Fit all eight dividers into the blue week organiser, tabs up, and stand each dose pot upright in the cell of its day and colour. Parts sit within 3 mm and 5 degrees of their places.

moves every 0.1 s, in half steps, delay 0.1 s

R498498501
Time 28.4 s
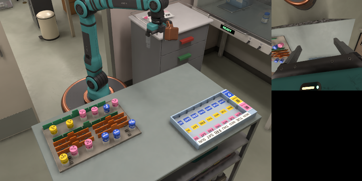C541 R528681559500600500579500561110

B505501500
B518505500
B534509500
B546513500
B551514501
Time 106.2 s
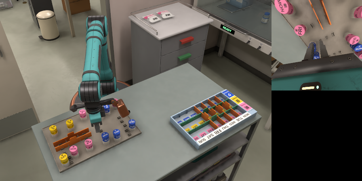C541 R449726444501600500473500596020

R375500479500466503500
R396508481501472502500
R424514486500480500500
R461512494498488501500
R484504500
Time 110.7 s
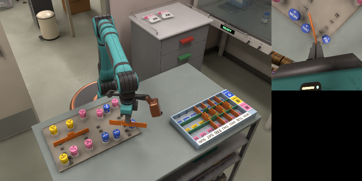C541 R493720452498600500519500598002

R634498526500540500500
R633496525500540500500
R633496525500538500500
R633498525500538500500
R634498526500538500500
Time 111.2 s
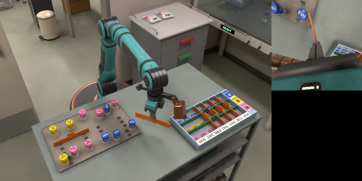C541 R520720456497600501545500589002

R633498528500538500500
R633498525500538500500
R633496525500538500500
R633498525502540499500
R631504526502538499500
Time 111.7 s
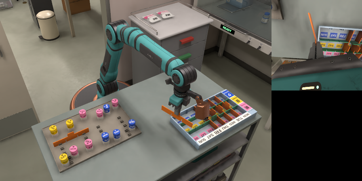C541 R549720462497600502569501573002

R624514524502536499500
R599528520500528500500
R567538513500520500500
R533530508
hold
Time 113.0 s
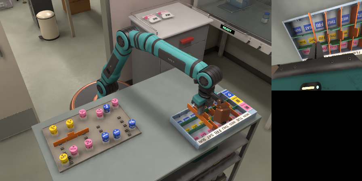C541 R576726467498600504585500552002

hold
hold
R500504500500502500500
R502508499
R502512499
R500510497
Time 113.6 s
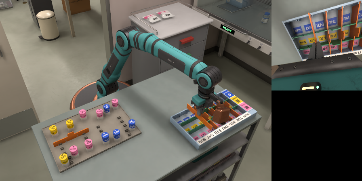C541 R575727466498600504586500551002

R500510497
R500510497
R500510500499500498500
R498512501496500498500
R497516503493500495500
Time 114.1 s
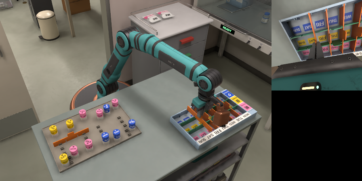C541 R576730466498600503586500551002

R498522504
R498524504495500497500
R497524503
R497516503
R497508503500500500500
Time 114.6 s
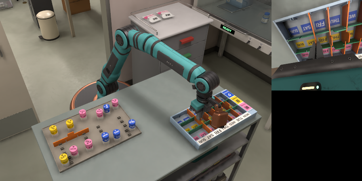C541 R576735466500600500586500551002

R498500501
hold
hold
R498498501500500500518
hold
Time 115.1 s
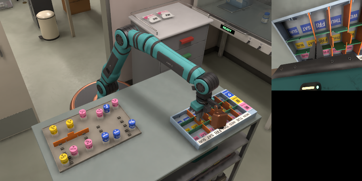C541 R576736466500600500586500552002

hold
hold
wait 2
R492468499500498500500
R479444500500494500500
R442434495500484500500
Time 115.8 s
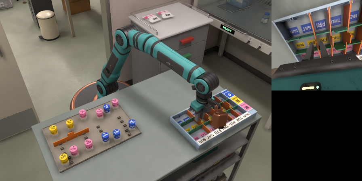C541 R575732466500600500585500553020

R407450491500474500500
R379472486500466500500
R369486487500464500500
R366496486500464500500
R366498486500464500500
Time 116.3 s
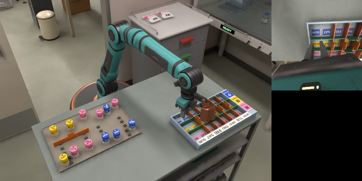C541 R553726463500600500572500569020

R366496486500462500500
R368496485500462500500
R368496485500462500500
R368498485500464500500
R368498488500464500500
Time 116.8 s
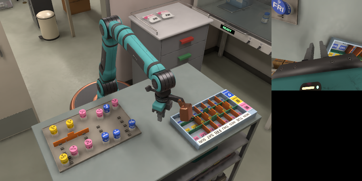C541 R521726459501600500547500588020

R369498487498464501500
R369496487498462501500
R368496485498462501500
R368498485501462502500
R368496488501464502500
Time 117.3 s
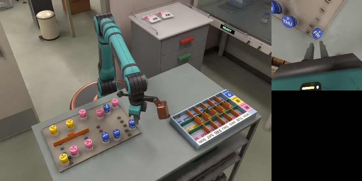C541 R495726456501600500523500597020

R369498487500464503500
R369498487498464501500
R369498487498462501500
R369496487500462500500
R369496487500462500500
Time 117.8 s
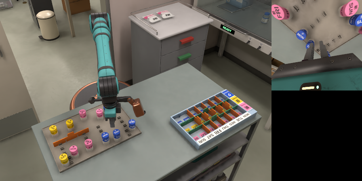C541 R466726452500600500494500600020

R369496487500464500500
R369498487500464503500
R369498487500464503500
R369498487500464503500
R373500488498464501500
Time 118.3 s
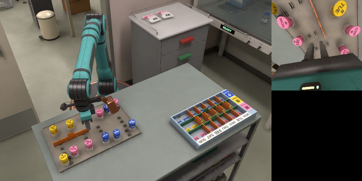C541 R434726448501600500464500593020

R393508490498470501500
R421514494498478501500
R458512497501488502500
R482504500
hold
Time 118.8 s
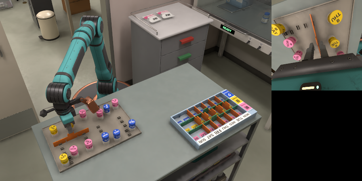C541 R418729446501600500449500586020

hold
hold
R501498502
hold
R504498502
R504498505
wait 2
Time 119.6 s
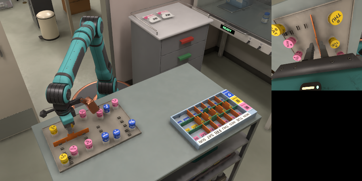C541 R418729446500600500450500586020

hold
R501520502
R503540503
R503546503
R500530503
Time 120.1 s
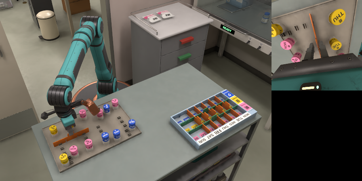C541 R418733446500600500450500586020

R500512503
hold
hold
R500496503498500501480
hold
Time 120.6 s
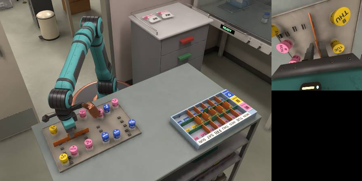C541 R418736446500600500450500586019

hold
hold
hold
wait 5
R501464504
R508434503500502500500
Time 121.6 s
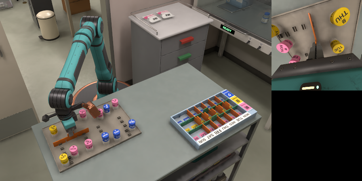C541 R418736446500600500450500586002

R538410507500512500500
R574414509500522500500
R608438512500532500500
R625464513498538501500
R634484514498540501500
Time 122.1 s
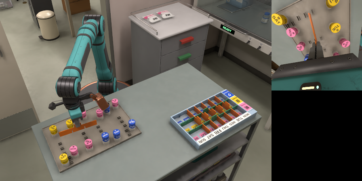C541 R432721447499600500462500593002

R637494514500540500500
R638496515499540498500
R638498515499542498500
R638498515499542498500
R638498515500542500500
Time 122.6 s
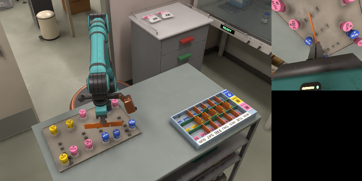C541 R465720450498600500496500600002

R637498514500542500500
R638498515500542500500
R638498515500542500500
R638498515500540500500
R637496514500540500500
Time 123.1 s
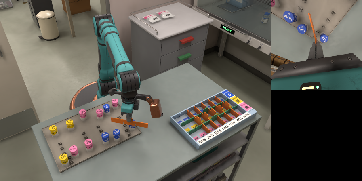C541 R492720453497600501525500597002

R637496514500542500500
R638498515500542500500
R638496515500542500500
R638498515500542500500
R638496515500542500500
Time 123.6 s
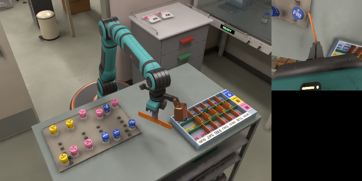C541 R522720456497600502554500584002

R638498515500542500500
R637500514500540500500
R635506515500540500500
R629512515500540500500
R604526513500532500500
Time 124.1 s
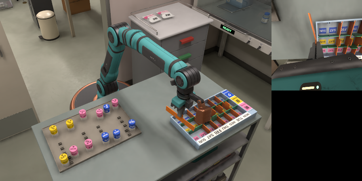C541 R553720459497600503578500563002

R570536508502522499500
R534530505
hold
R501502502500502500500
hold
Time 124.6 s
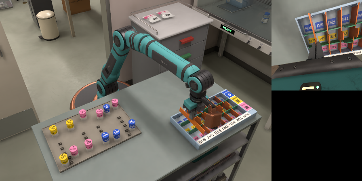C541 R565726460498600504585500552002

hold
R500502500
R499508498
R500512497
R500512497
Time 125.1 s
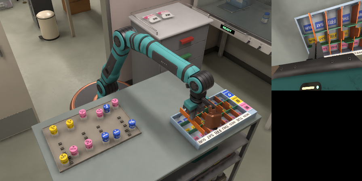C541 R565728460497600504586500551002

R502510499
R502508499
R500510500496500498500
R497512503495500497500
R497516503493500495500
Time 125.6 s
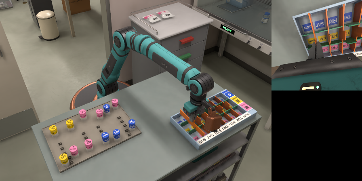C541 R565731459498600503586500552002

R497520505495500497500
R498524504496500498500
R498526504
R498518501
R498508501
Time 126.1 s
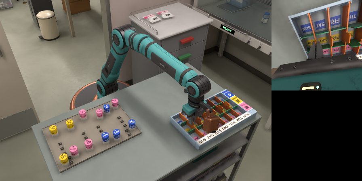C541 R565736460500600500586500552002

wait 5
R498500501
hold
hold
R498500501500500500518
hold
hold
R498496501
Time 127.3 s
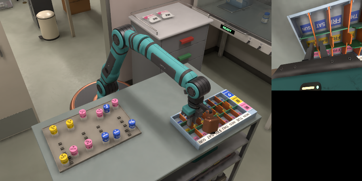C541 R565737459500600500586500552020

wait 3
R491468502500502500500
R480442501500508500526
R443432502500520500500
R409448502500532500500
R381472503500542500500
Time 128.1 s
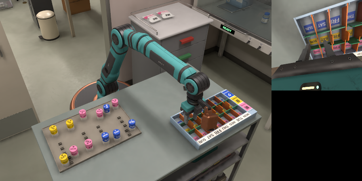C541 R560729459500600500589500545046

R376486504500546500500
R374494504500546500500
R374498504500546500500
R374498504500546500500
R374498504498546501500
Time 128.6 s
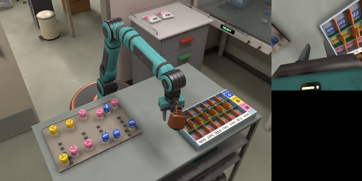C541 R535726460500600500599500516046

R375496503498544501500
R375498503500544503500
R376498504501546502500
R379500504501544502500
R396506506498538501500
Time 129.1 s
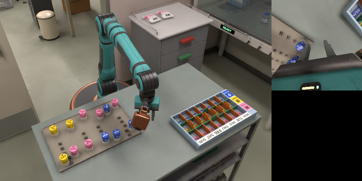C541 R505727460500600501597500477046

R419514504498528501500
R454512502498516501500
R481506503
hold
hold
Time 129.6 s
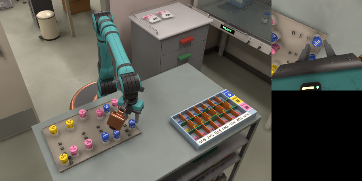C541 R491729460501600500592500461046

hold
hold
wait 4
R503516503
R503536503
R504542502
